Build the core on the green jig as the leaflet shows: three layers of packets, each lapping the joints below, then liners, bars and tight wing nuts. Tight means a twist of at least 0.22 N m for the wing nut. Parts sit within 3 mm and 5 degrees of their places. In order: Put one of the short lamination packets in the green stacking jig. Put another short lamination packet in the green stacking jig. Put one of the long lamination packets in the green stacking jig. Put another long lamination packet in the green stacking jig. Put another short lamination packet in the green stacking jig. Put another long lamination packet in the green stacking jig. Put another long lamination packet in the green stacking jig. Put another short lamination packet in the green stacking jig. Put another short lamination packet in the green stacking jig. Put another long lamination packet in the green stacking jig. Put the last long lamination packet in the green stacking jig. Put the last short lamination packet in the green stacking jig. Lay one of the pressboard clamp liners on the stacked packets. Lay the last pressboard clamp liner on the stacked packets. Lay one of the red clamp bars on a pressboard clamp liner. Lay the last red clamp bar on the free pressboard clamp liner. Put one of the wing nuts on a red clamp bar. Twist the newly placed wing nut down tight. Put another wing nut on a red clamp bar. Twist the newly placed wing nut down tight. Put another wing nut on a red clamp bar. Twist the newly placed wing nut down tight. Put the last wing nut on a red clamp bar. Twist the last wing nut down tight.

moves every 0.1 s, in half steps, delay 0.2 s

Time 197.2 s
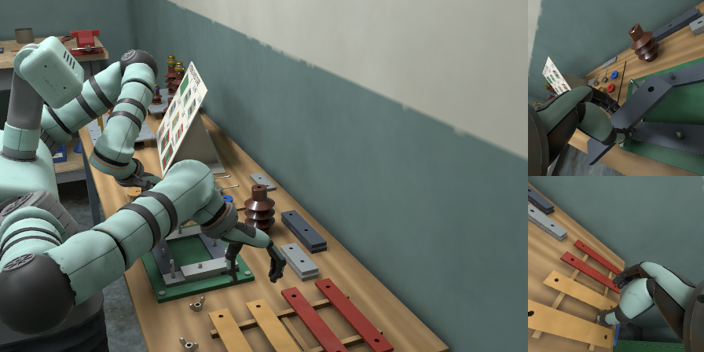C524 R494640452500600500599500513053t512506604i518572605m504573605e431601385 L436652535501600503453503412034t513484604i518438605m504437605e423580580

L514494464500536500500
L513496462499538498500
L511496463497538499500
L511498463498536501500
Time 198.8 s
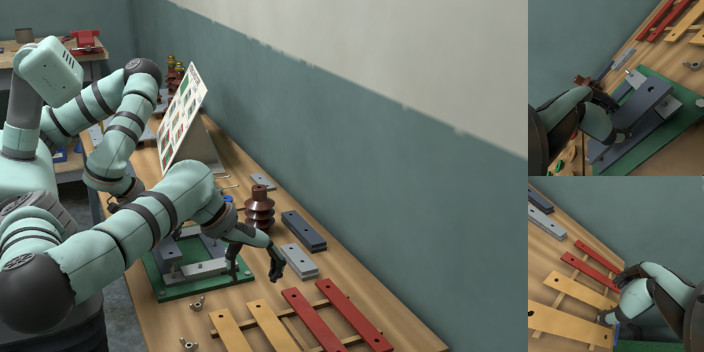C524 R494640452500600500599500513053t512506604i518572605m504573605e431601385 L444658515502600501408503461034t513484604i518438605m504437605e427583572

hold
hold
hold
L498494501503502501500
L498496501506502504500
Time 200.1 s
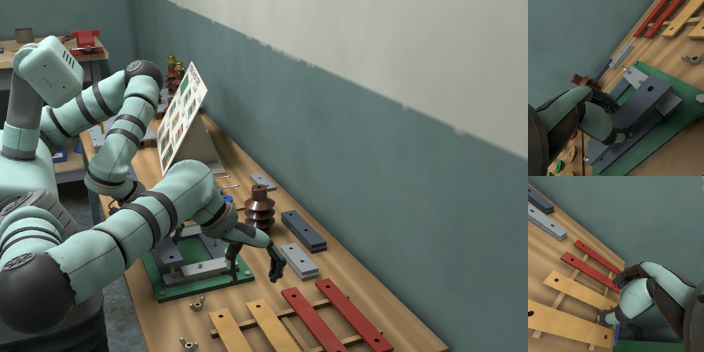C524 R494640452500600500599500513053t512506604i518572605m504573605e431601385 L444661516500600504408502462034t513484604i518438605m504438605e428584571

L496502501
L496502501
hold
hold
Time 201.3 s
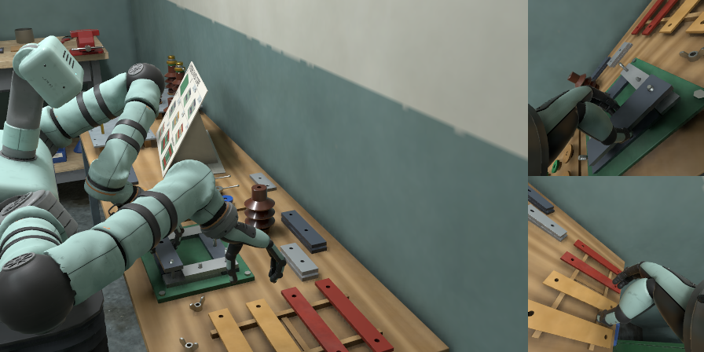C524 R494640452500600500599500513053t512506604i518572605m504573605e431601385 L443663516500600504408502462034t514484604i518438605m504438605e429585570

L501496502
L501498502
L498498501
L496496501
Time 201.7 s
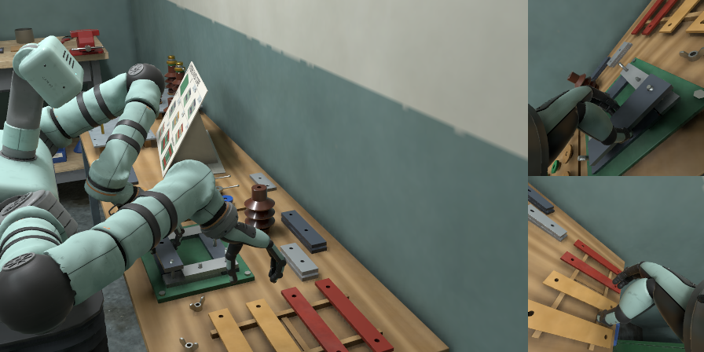C524 R494640452500600500599500513053t512506604i518572605m504573605e431601385 L444663516500600504408502462034t514484604i518438605m504438605e429586570

hold
hold
hold
L498500501500502500500
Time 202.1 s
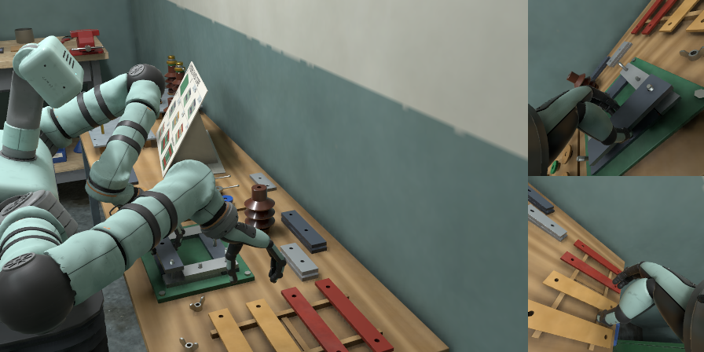C524 R494640452500600500599500513053t512506604i518572605m504573605e431601385 L444664516500600504408502462034t514484604i518438605m504438605e429586570

L498506501500504500500
L498506501
L498506501
L498510501
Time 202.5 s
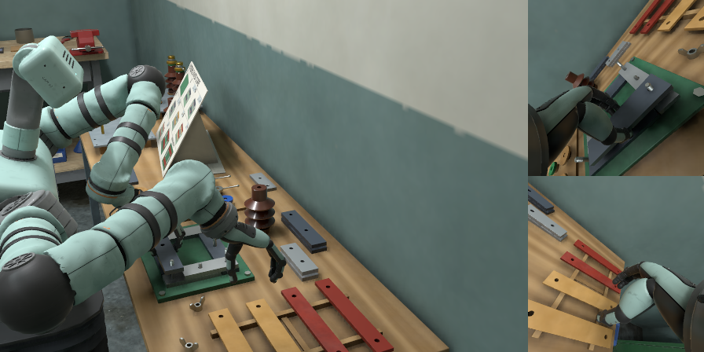C524 R494640452500600500599500513053t512506604i518572605m504573605e431601385 L444665516500600504407501463034t514484604i518438605m504438605e429587570

L496512501
L496508501
L497504499
L498500501
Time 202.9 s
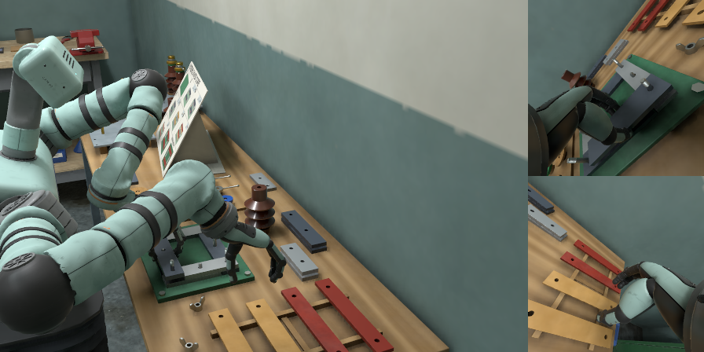C524 R494640452500600500599500513053t512506604i518572605m504573605e431601385 L444669516500600504407502463034t514484604i518438605m504438605e430589569

L496496501
hold
hold
L498498501t501479495i500513497m500507498
Lt500493499i500505499m500503499
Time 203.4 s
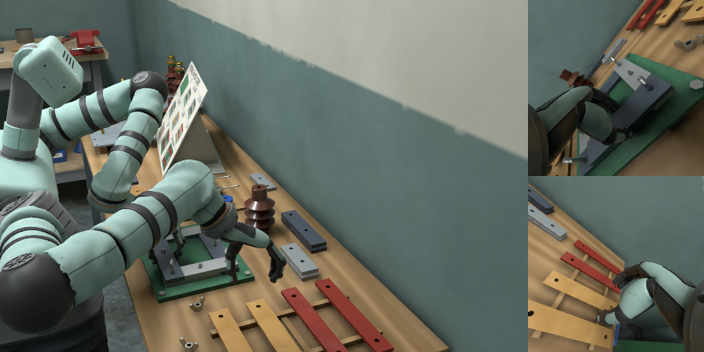C524 R494640452500600500599500513053t512506604i518572605m504573605e431601385 L444670516500600504407502463034t514484604i518438605m504438605e431590569

Lt500501500i500499500m500499500
Lt500501500i500499500m500499500
Lt500501500i500498500m500498500
Lt500502500i500498500m500497500
Lt500506500i500494500m500494500
Lm500496500
Lt500503500i500497500
hold
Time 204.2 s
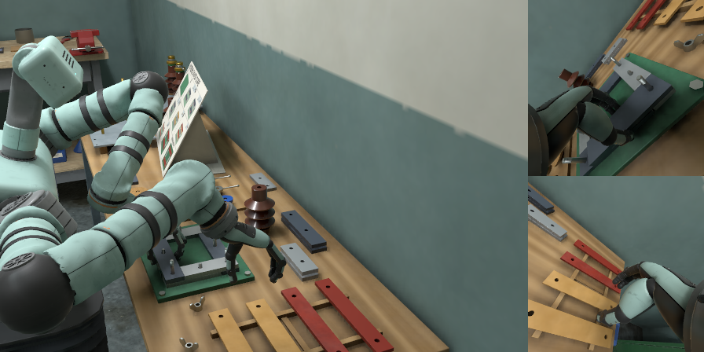C524 R494640452500600500599500513053t512506604i518572605m504573605e431601385 L444670516500600504407502463042t513488605i518434605m504434605e431590569

L498492501t500502500i500498500m500497500
L499472503i500497500m500496500
L506448506e486476521
L530436515503500501500e481472533
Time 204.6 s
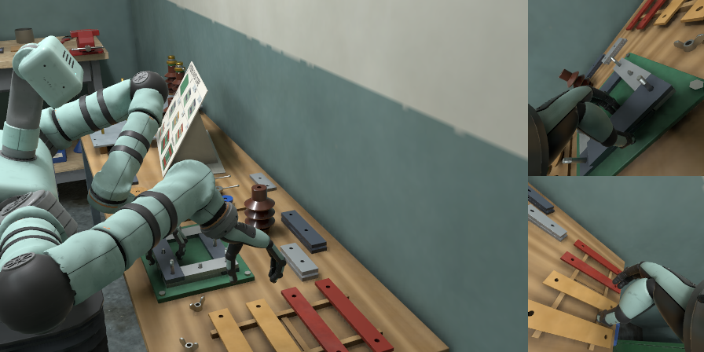C524 R494640452500600500599500513053t512506604i518572605m504573605e431601385 L444670516500600504407502463048t513492605i518431605m504431605e431590569

L558434529504500501500e479474545
L576446538504500501500e481482544
L586464544504500501500
L593478545504500501500
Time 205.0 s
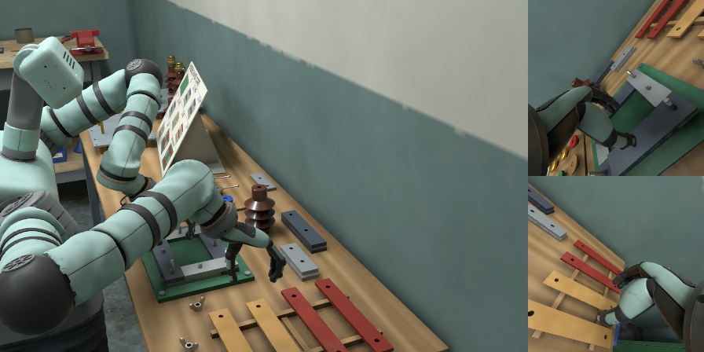C524 R494640452500600500599500513053t512506604i518572605m504573605e431601385 L451657519499600505407502463053t513493605i518428605m504428605e426583576

L595486547504500501500
L593492547504500501500
L593496547504500501500
L593496547
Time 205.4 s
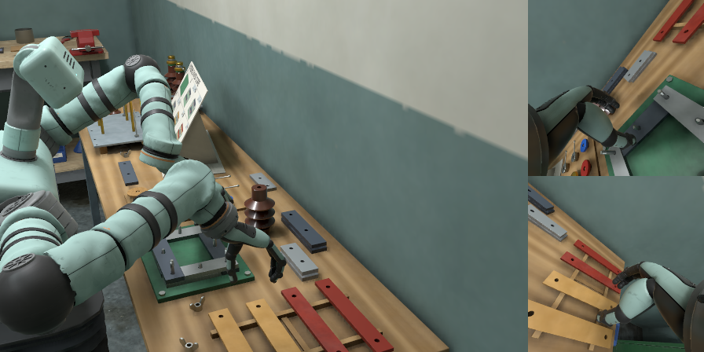C524 R494640452500600500599500513053t512506604i518572605m504573605e431601385 L471652529497600509407501463053t513493605i518428605m504427605e425583582

L593498547504500499500
L595498547504500501500
L595500547504500501500e524546477
L593504545504500499500
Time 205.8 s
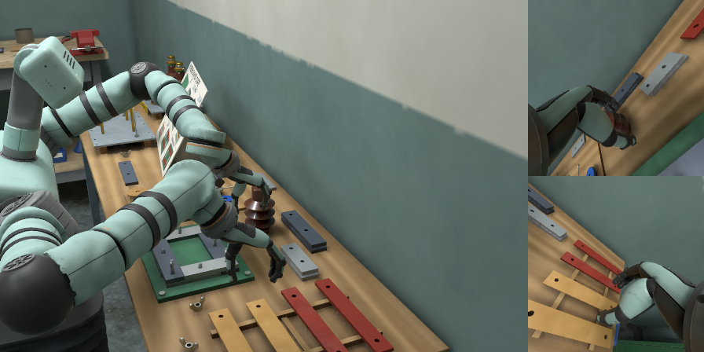C524 R494640452500600500599500513053t512506604i518572605m504573605e431601385 L493652540495599511407500463053t513493605i518428605m504427605e427588583

L590512544504500499500
L575524537
L555534526503502497500
L528534514
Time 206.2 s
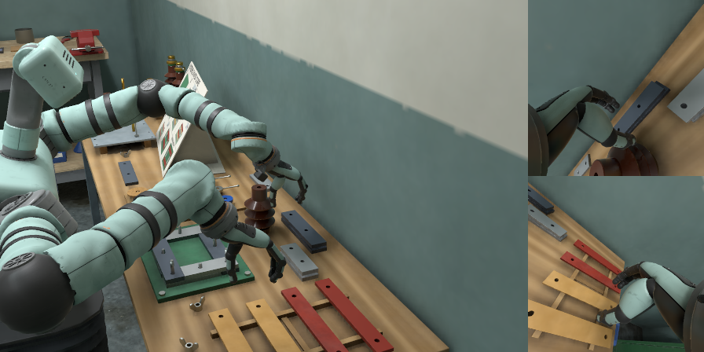C524 R494640452500600500599500512053t512506604i518572605m504573605e431601385 L514653550493599514407499463053t513493605i518428605m504427605e432598576

L508530504501500497500
L498516501
L496504501
hold
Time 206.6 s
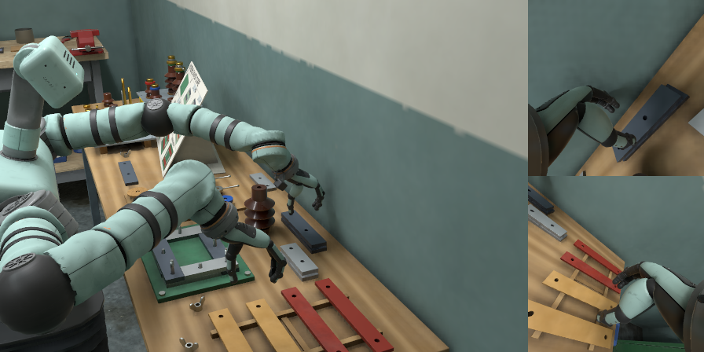C524 R494640452500600500599500513053t512506604i518572605m504573605e431601385 L522661554493599515407499463053t513493605i518428605m504427605e435607570

hold
hold
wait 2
L494496500
hold
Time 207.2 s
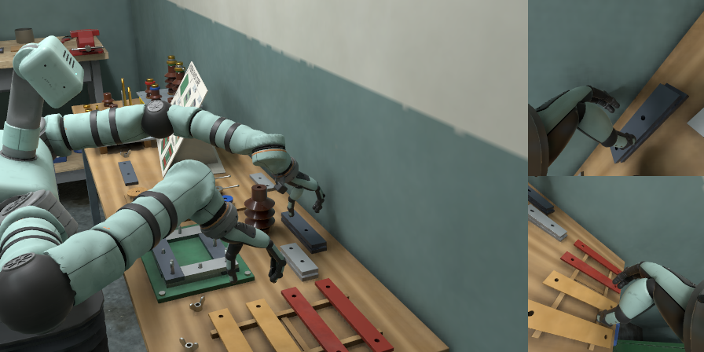C524 R494640452500600500599500513053t512506604i518572605m504573605e431601385 L522661554494599516407500463053t513493605i518428605m504427605e435607570

hold
hold
L495522504501500497500
L494544506503500497500
L494544506503500497500
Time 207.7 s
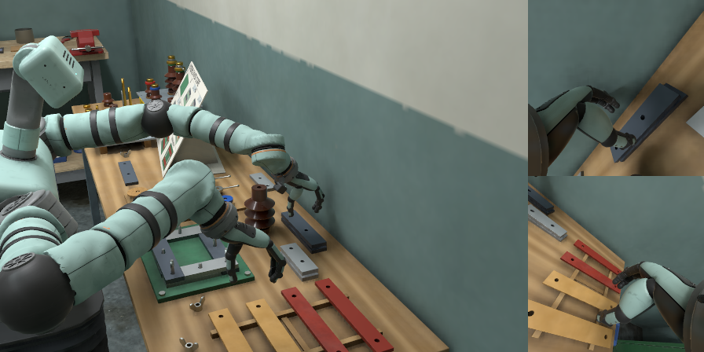C524 R494640452500600500599500513053t512506604i518572605m504573605e431601385 L522661554494599516407500463053t513493605i518428605m504427605e435607570

L495534504t499497500i500503500m500503500
L496520501t500496500m500501500
L496510499t500487499i499508500m500504499
L496504499t500498500i500502500m500501500
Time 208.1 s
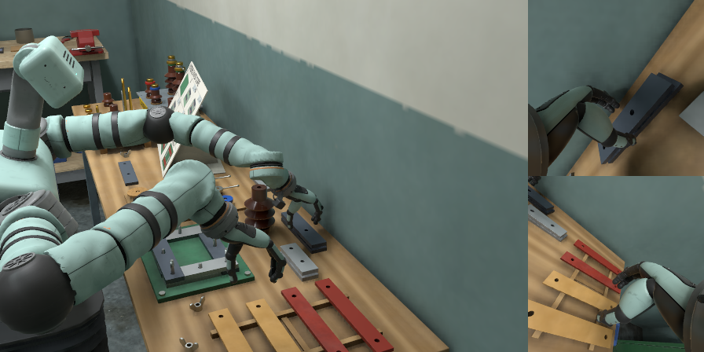C524 R494640452500600500599500513053t512506604i518572605m504573605e431601385 L522671555496598518407502463053t513493605i518429605m504428605e435612571

Lt500502500i500499500m500501500
hold
Lt500498500i500503500m500503500
Lt500496500i500505500m500505500
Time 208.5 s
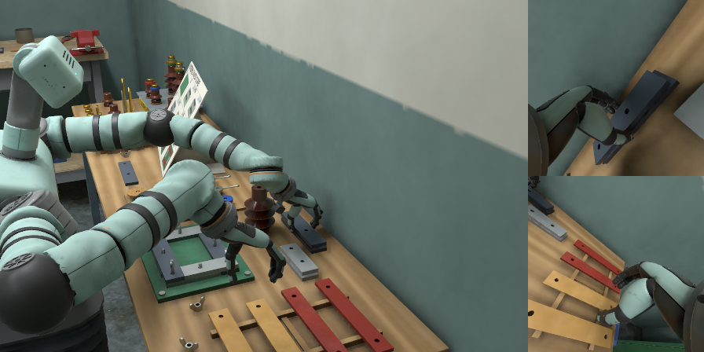C524 R494640452500600500599500513053t512506604i518572605m504573605e431601385 L522673554496598518407503463044t513488605i518433605m504430605e436613571

hold
Lt500495500i500505500m500505500
Li500505500m500505500
Lt500501500i499500500m500505500
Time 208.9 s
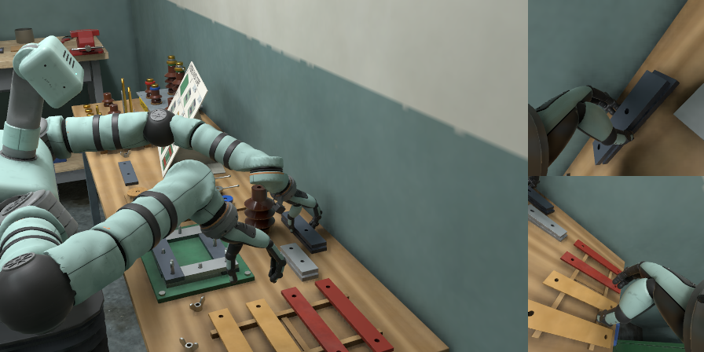C524 R494640452500600500599500513053t512506604i518572605m504573605e431601385 L522673554496598518407502463040t513487605i518436605m504434605e436613571

Lt500496499i500503499m500501499
Lt501484497i500510498m500504499
Lt502474493i500516496m500507497
Lt502472492i499518496m500509498
Li499518495m500510497
hold
Li500518495
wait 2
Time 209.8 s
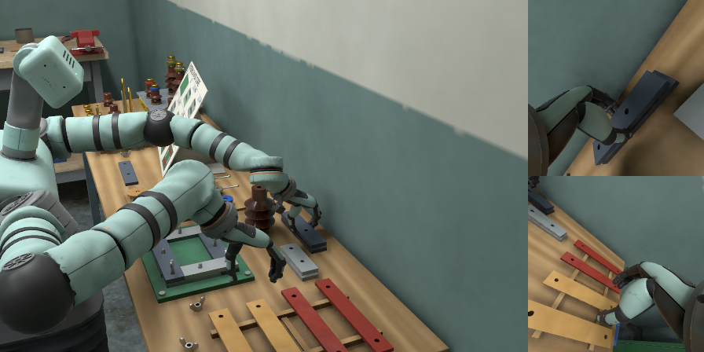C524 R494640452500600500599500513053t512506604i518572605m504573605e431601385 L522673554496598518407502463034t513484604i518438605m504437605e436613571

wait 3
L496472501
L494444502
L489414499
L482394495
L472390492
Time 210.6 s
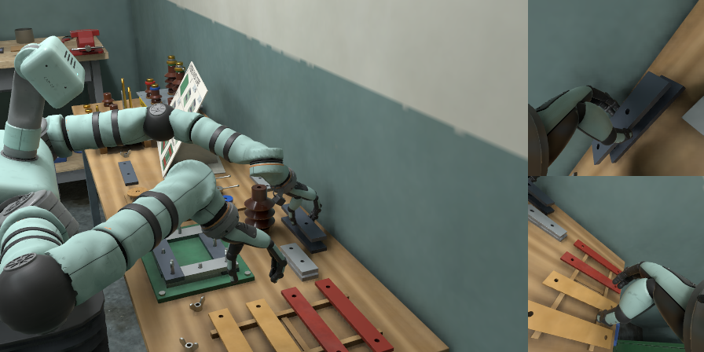C524 R494641452500600500599500513053t512506604i518572605m504573605e431601385 L522666554496598518407502463034t513484604i518438605m504437605e435610571

L460396488
L444410483e478442522
L430422479
L416442475
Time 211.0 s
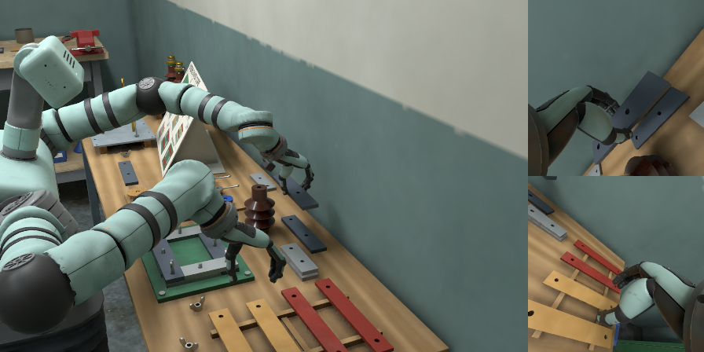C524 R494640452500600500599500513053t512506604i518572605m504573605e431601385 L515644552496598518407503463034t513484604i518438605m504437605e431595575

L404462470
L402480469
L399494468
L401510467
